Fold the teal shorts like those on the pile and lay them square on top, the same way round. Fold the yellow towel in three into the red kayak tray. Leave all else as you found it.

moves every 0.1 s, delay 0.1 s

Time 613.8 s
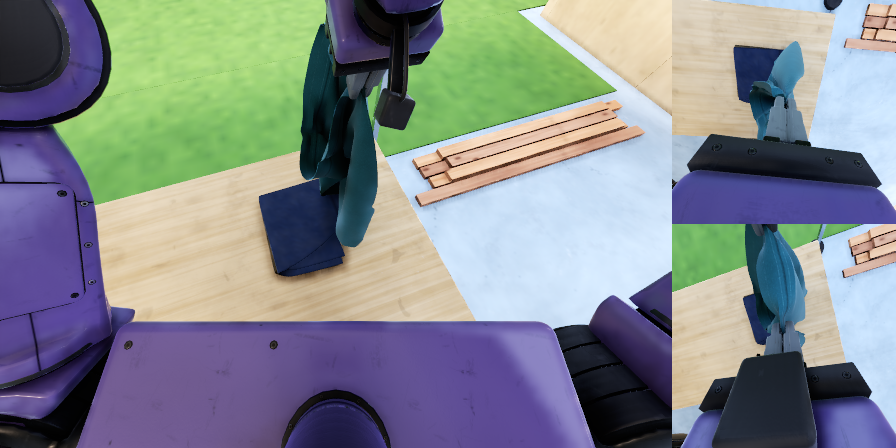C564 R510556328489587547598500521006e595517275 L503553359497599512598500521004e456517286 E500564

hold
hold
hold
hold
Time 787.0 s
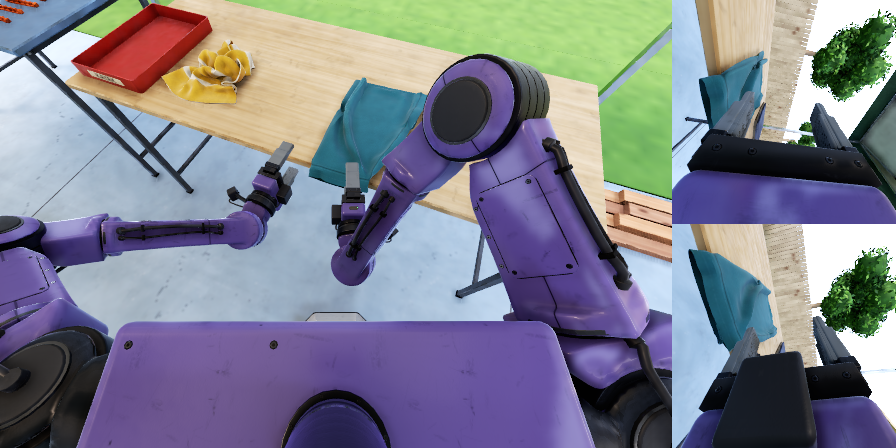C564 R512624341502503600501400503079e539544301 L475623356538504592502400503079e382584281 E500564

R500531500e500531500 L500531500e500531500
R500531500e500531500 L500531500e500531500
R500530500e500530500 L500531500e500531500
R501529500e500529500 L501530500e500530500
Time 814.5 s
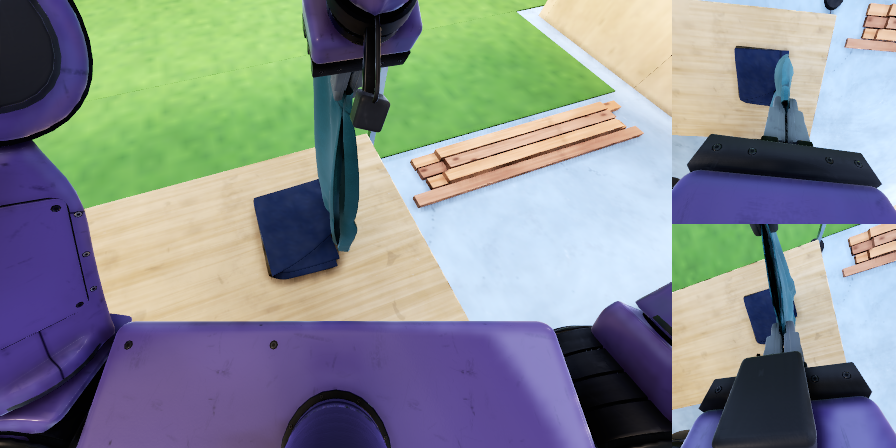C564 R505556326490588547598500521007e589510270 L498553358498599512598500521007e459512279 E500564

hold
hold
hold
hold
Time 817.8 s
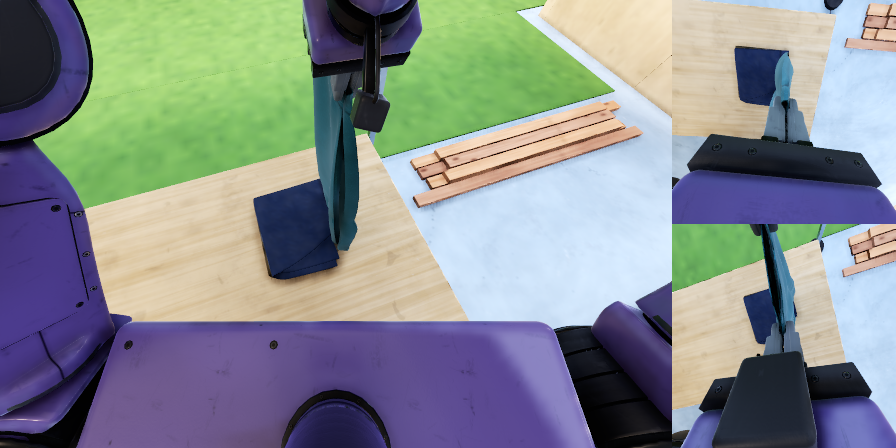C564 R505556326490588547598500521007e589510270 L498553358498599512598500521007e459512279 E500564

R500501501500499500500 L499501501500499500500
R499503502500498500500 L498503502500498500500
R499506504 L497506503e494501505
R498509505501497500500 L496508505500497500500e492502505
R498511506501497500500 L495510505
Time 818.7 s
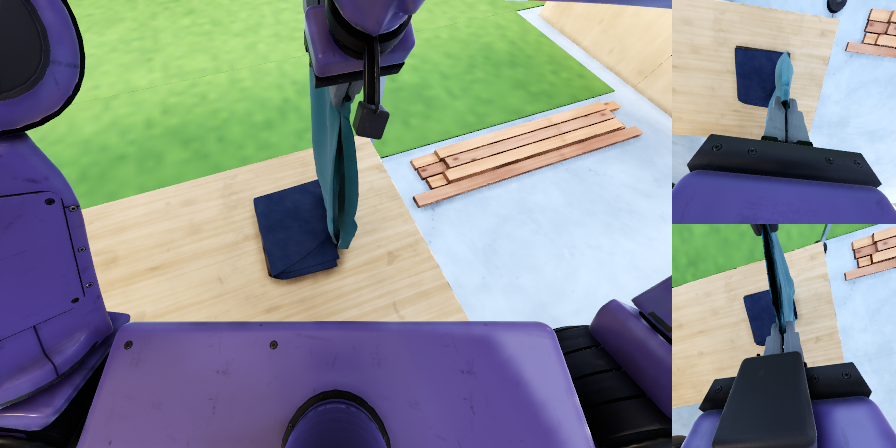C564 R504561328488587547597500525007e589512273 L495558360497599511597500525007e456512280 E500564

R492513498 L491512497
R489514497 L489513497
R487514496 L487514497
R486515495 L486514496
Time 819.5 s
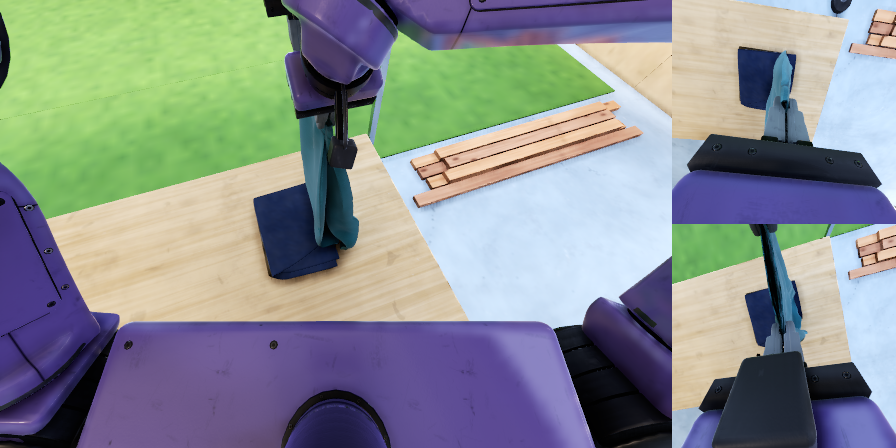C564 R497569327488587547597500525007e584512277 L489566358497599512597500526007e452509277 E500564

R484516496 L484517496
R483517496499499500500 L483518496
R481518495 L481519495
R480519495 L479519495499499500500
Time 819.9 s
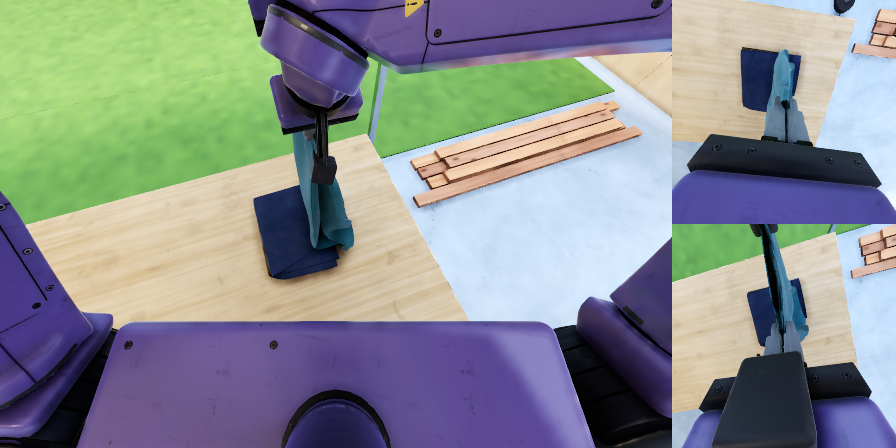C564 R493574326488588547597500525007e579513279 L484571357497599512597500526007e449507276 E500564

R479520495 L478520494
R478521495 L478521494
R478521495499500500500 L477522494
R477521494 L477522495
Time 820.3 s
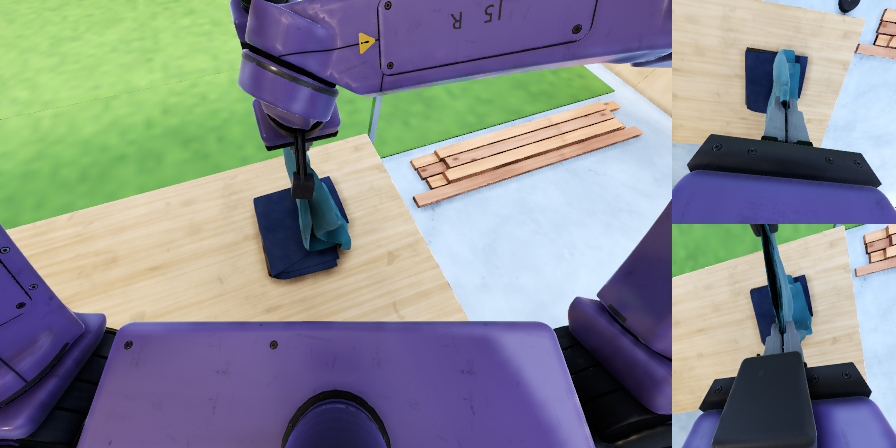C564 R486580324488588546597500526007e573514282 L477578356497599511596500526007e445506275 E500564

R478520495 L477521495499500500500
R478519495500499500500 L478520495
R480519495 L479519495
R481517495499499500500 L480518496
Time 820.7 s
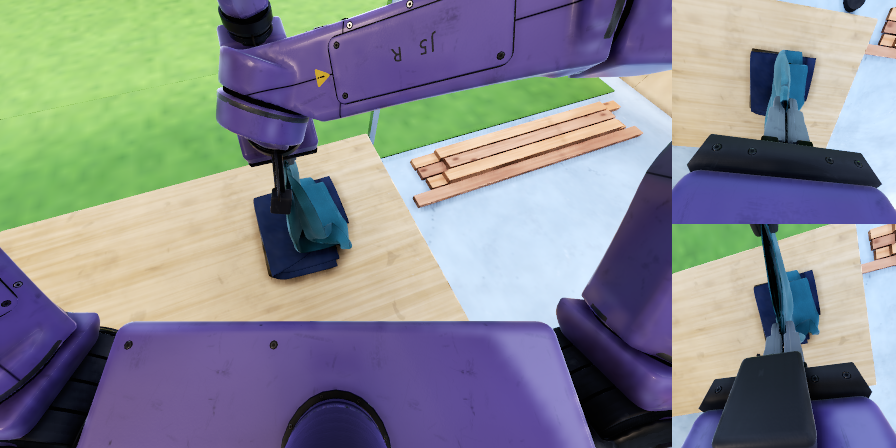C564 R479587323488588545597500526007e565515285 L470585355497599510596500526007e441506275 E500564

R483515496 L483516496499499500500
R485513496 L485514496
R488511497 L487512497
R491508498 L490509497
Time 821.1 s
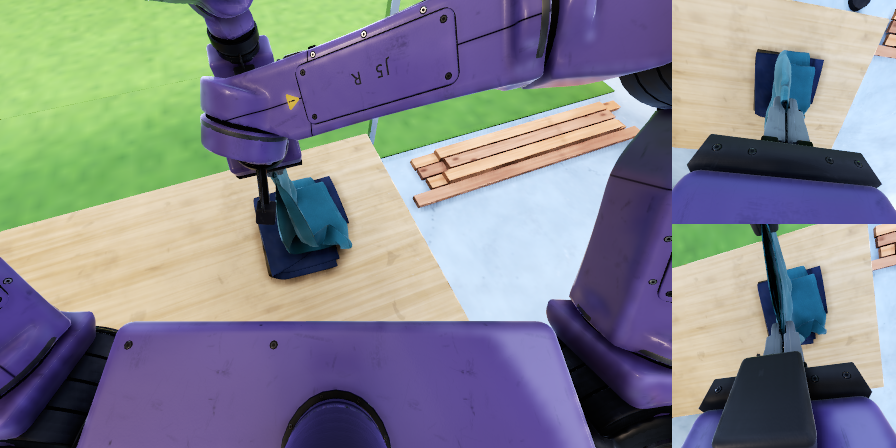C564 R473593322488589544596500527007e558517288 L464591353497600509596500527007e437506275 E500564

R494506498 L493506498
L497503499500500499500
L499501499
hold
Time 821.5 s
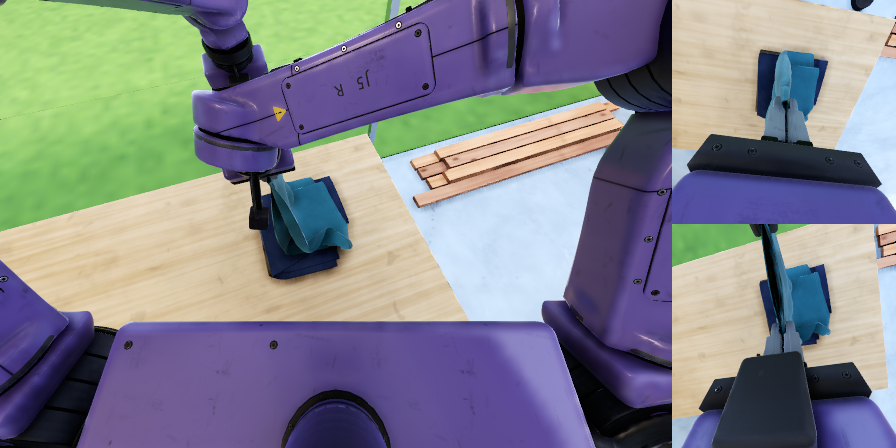C564 R471595321488589544596500527007e557518288 L462593353497600509596500527007e436506275 E500564

hold
hold
hold
hold
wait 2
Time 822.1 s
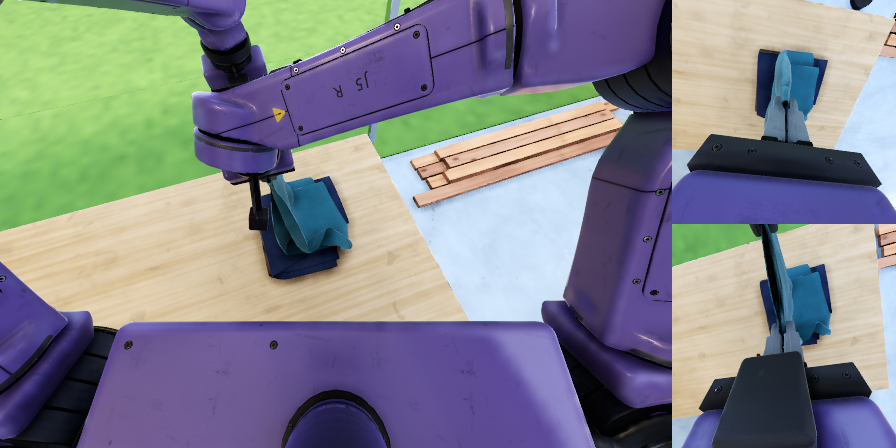C564 R471595321488589544596500527007e556518288 L462593353498600509596499527007e435506275 E500564

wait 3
Re505512512
Re508523521
R500500500499500500500e510532528
Re509536528
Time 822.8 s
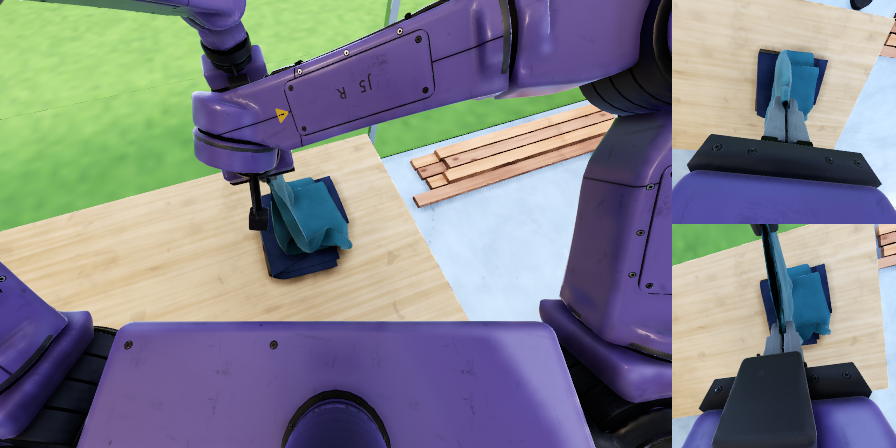C564 R471595321488589544596500527007e558523293 L462593353498600509596499527007e436506275 E500564

R499500500e505530522 L499500500
R497500499500501500500e500520514 L498500499499502500500
R493499497500502500500 L494500497
R489499495500503500500 L492500495499503500500e497498497
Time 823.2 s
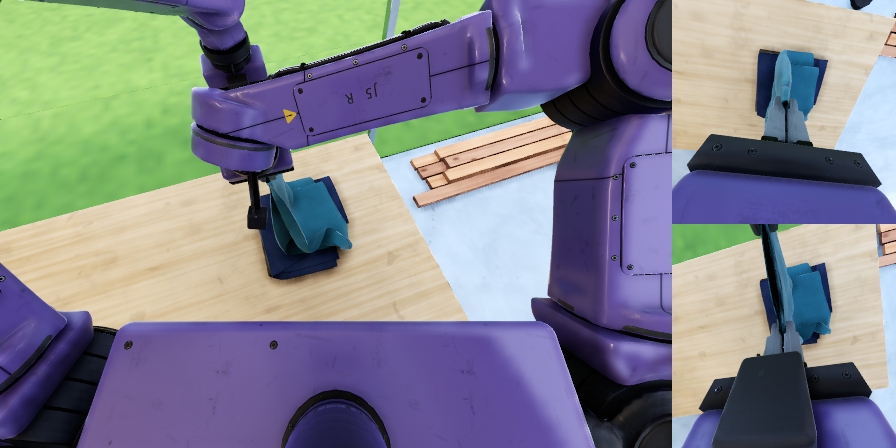C564 R470595321488589543596500527007e560530298 L461593353498600508596500527007e435506275 E500564

R485500493500503500500 L488500494499503500500
R482500492500503500500 L486500493500503500500
R479500491500503500500 L483500493500504500500
R477500490500503500500 L481501492
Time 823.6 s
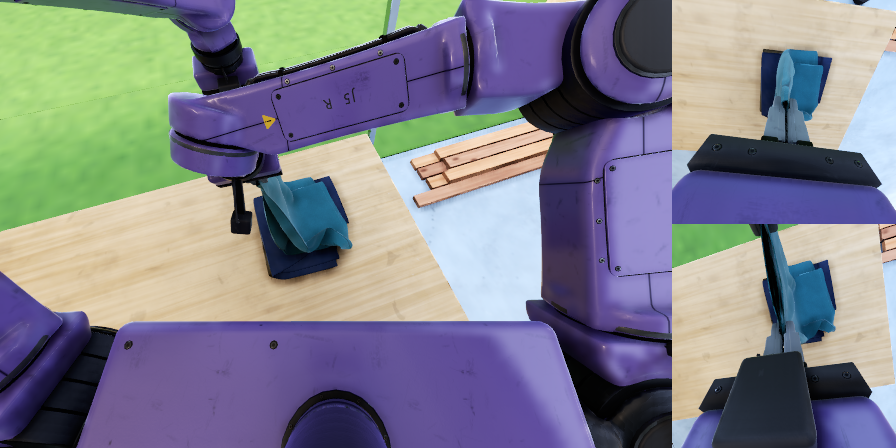C564 R465595319489589544597500523007e553531298 L457593351498600508597500523007e432506273 E500564

R475501489500503500500 L480501491499504501500
R474500489500503500500 L480501491
R475500489499503500500 L481501491499504500500
R476500490499503500500 L482501491499503500500
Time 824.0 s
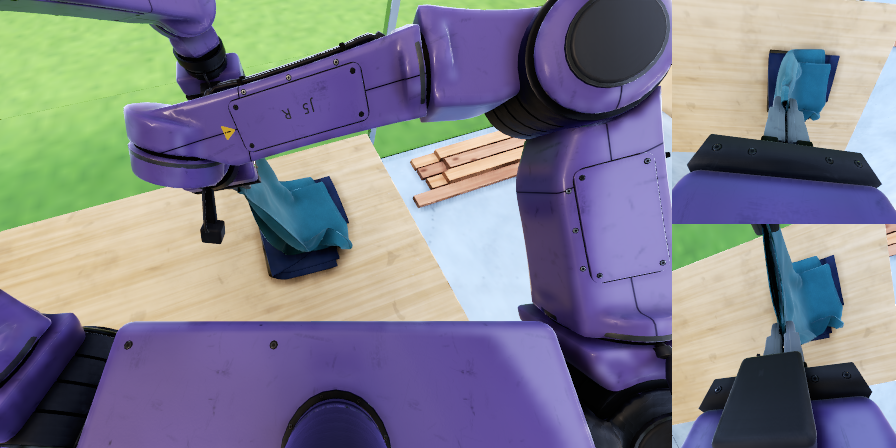C564 R458595317491589544598500520007e547531297 L452593349498600507598500520007e429505272 E500564

R479500491499503500500 L483501492499504500500
R481500492500503500500 L485501493
R485500493500503500500 L488501494499503500500
R489500495500503500500e487506498 L491500496500503500500
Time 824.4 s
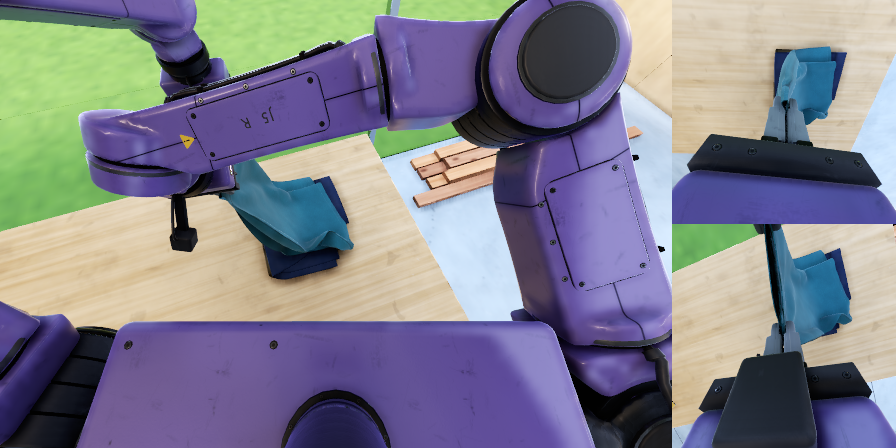C564 R451595314493590543599500517007e537532294 L446594346499600507599500516007e424505269 E500564

R493500496500503500500 L494500497500503500500
hold
hold
hold
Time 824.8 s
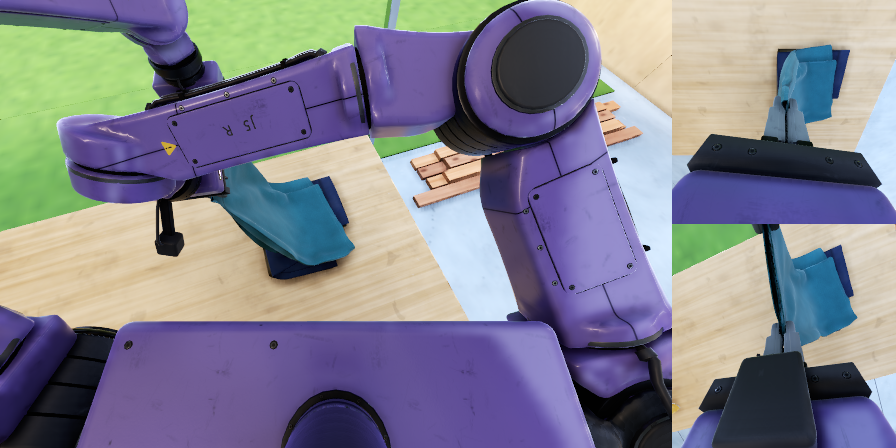C564 R449596313494590543599499514007e535534294 L444594346499600507599500514007e423505269 E500564

R500499500500500501500
L501499500
hold
hold
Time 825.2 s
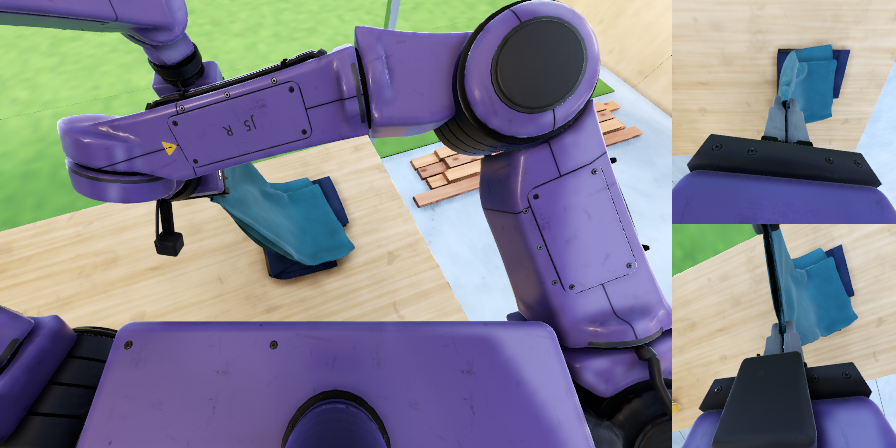C564 R449595313494590543599500514007e535534294 L444594346499600507599500514007e423505269 E500564

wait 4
R501502499e500503500 L500502499e502502500
R501508500e500509500 L500508500e502508500
R501517499e500518500 L500517500e502517500
R500526500e499525500 L500526500e501525501
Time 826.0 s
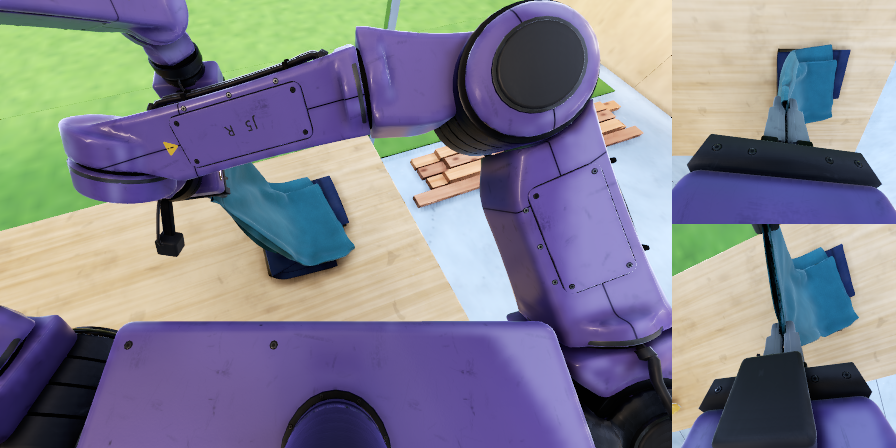C564 R449596313494590543599500514007e535534295 L444594346499600507599500514007e423505269 E500564

R500533500e499531501 L500534500e500529502
R500533500e499531501 L500533500e500530502
R500532500e499530501 L500532499e500530501
R500529499e500529500 L500529499e500529500
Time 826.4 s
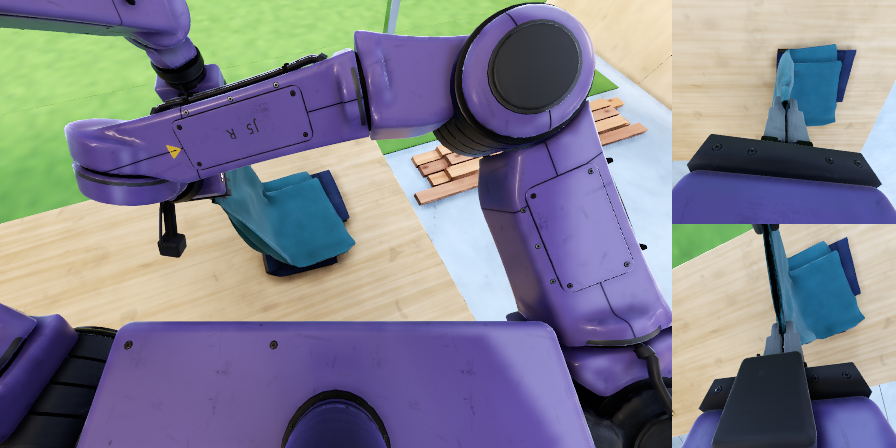C564 R449597313494590543599500514007e535533295 L444596346499600507599500514007e423504269 E500564

R501529499e500529500 L501529499e500529500
R501527499e500528500 L500527500e500529500
R501528500e500528500 L500528500e500529500
R500527500e500528499 L500527500e500529500
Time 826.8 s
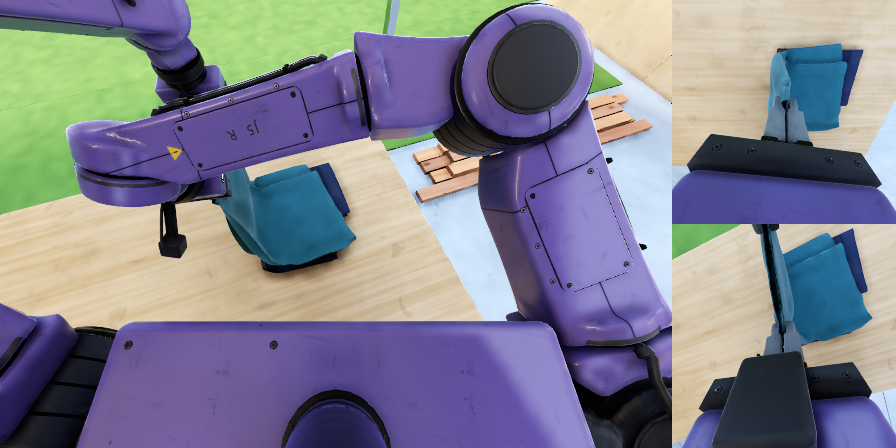C564 R449597313494590543599500514007e535535295 L444596346499600507599500514007e423505269 E500564

R500523500e500527498 L500523500e500528498
R500515500e500520498 L501515500e500521498
hold
hold
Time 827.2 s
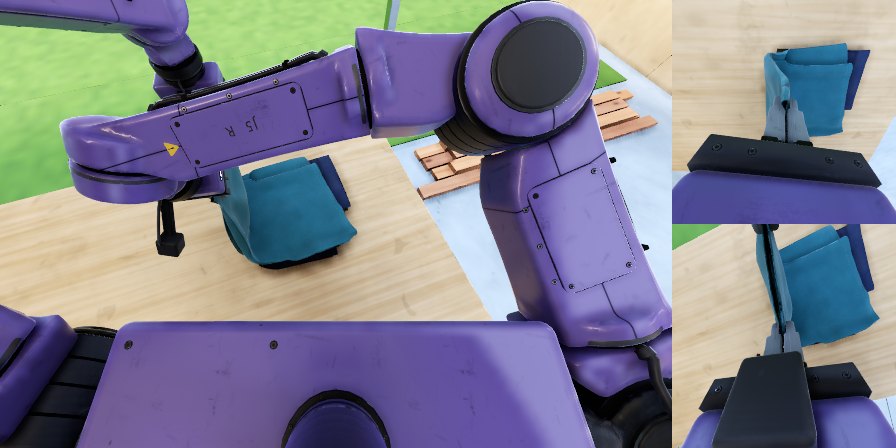C564 R449595313494590543599500514007e535533294 L444594346499600507599500514007e423504269 E500564

hold
hold
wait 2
R502501501499498500500 L501501501499498501500
R504501503499497501500 L502501502499497501500
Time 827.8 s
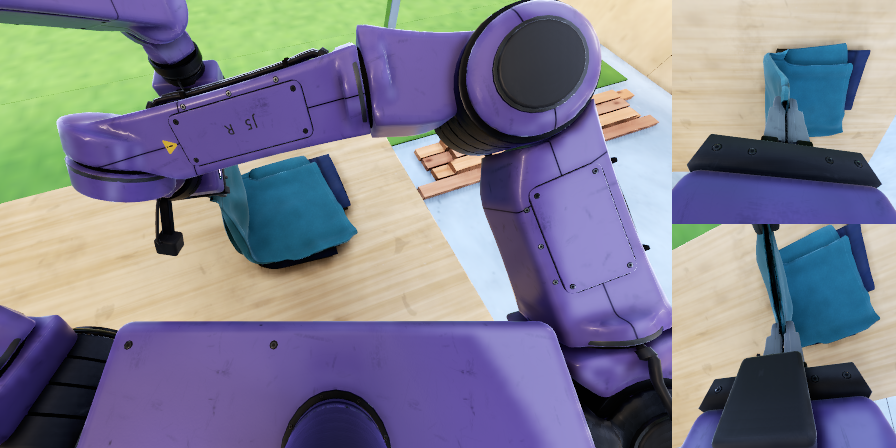C564 R449595313494590543599500514007e535534294 L444594346499600507599500514007e423505269 E500564

R508502506498496501500 L505502505498495501500
R513503510498495501500 L508504509498495501500
R517504513498495501500 L511506512498495502500
R520505515497495501500 L513507514498495502500
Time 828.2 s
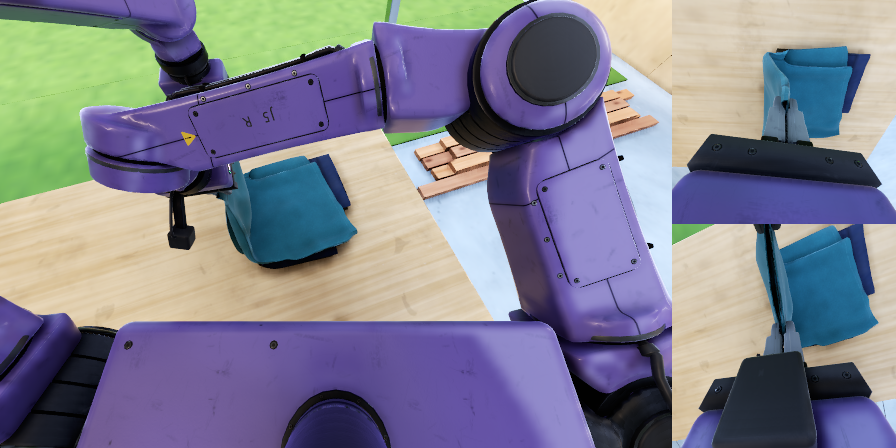C564 R452596315490591541598502520007e541535297 L446595348497600504598502519007e427506272 E500564

R522505517497495502500 L515508515498495502500
R524505518497495502500 L517508515498495501500
R525506517498495501500 L518509515498495501500
R525507517498496501500 L518510514498495501500
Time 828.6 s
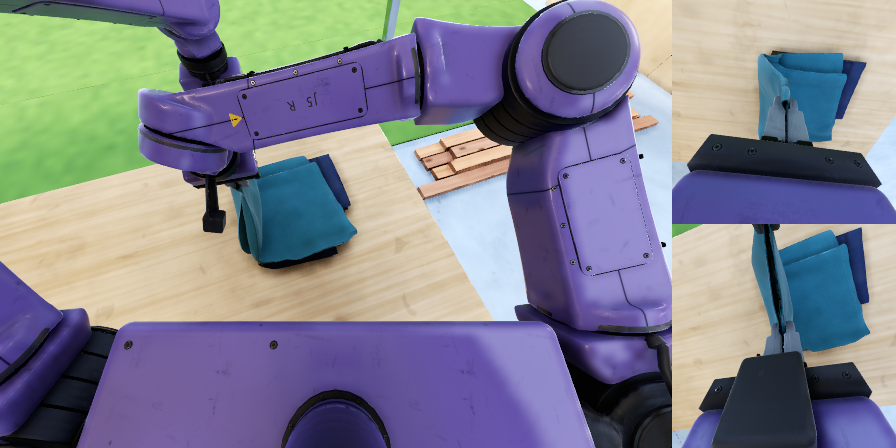C564 R458597320487592538597504524007e547536300 L450597352495600502597504524007e431508277 E500564

R526509515498496503500 L519511514498495503500
R527511515497497505500 L521513513498496505500
R530515516497497506500 L525516514497497506500
R533518517497497507500 L528520515497497507500
